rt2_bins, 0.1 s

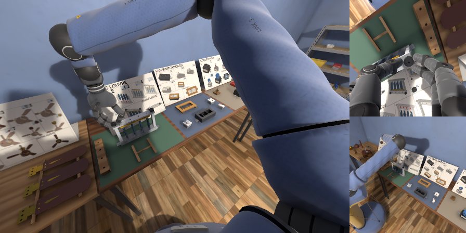R 626 189 176, 0 0 -100, 18 98 0, 23, tips 0 -24 176, 15 22 178, -15 22 177. Base. Camera 138 -21 589, 73 -17 -66, -23 -97 0

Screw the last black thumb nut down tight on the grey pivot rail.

0 128 128 128 128 128 166 211 128 128 128 128 128 128 128 128 128 128 128 128
